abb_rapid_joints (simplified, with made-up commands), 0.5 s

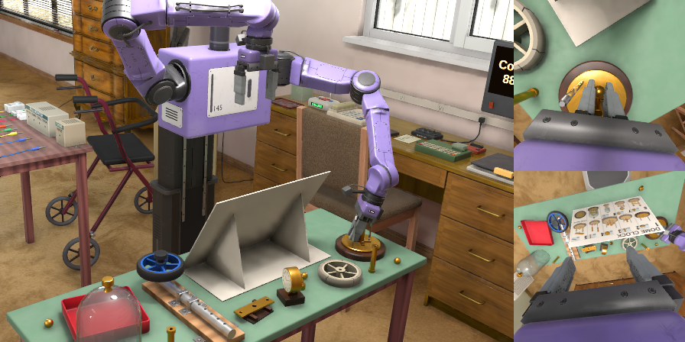R joints 153 41 58 109 100 111 -160, 397 -152 507, 0 0 -100, 0 100 0, 94. L joints 87 37 52 79 102 63 -122, 493 206 50, -20 -23 -95, -75 66 0, 19. Torso joints 829. Base. Camera 1535 -1184 884, -69 64 -35, 66 75 6
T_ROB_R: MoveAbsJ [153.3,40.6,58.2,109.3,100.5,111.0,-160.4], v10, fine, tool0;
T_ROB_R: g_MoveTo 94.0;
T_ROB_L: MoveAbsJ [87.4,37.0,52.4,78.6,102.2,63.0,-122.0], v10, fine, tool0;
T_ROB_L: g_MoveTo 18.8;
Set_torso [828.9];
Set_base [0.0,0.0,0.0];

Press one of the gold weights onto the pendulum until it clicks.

T_ROB_R: MoveAbsJ [153.3,40.6,58.2,109.4,100.5,110.9,-160.3], v10, fine, tool0;
T_ROB_L: MoveAbsJ [88.2,37.2,52.4,79.2,102.0,63.6,-121.8], v20, fine, tool0;
T_ROB_L: g_MoveTo 0.0;
